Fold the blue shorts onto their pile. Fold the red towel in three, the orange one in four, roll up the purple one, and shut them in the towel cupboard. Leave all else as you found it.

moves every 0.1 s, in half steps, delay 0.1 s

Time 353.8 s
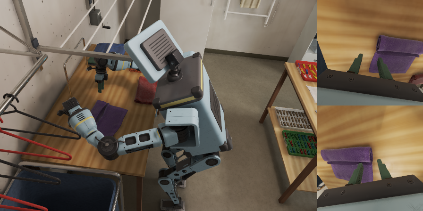C543 R420780575496597476515525596041e489750617 L407777491507598520526479594041e457738426

R500502504491534487500 L496504500505466485500
R500502504489534486500 L495502502503464484500
R502504505489532486500e506502507 L495504502502464486500
R502504505491532487500 L496504503502466486500
R502502505491534487500 L497504501503466484500
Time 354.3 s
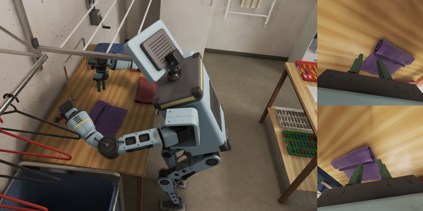C543 R420781576500594467547529583041e490752618 L406778491513596526490475596041e457739428

R501502503492534485497 L497504501503466484500e499500502
R501504503490534484500 L496506500503466484500
R501504503490532484500 L496504500503464484497
R502504505490532484500 L495506502501464483500
R503504504492530485500 L495504502501468485500
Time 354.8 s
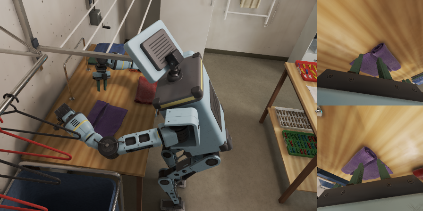C543 R420782577501591459575527561038e491754619 L405779491518592534456477587038e457741429

R501504503495520491500 L497502501502482490500
L500502500502494496500
R500500500500500500500
R500500500
R500500500499502497500 L500500500500498500500
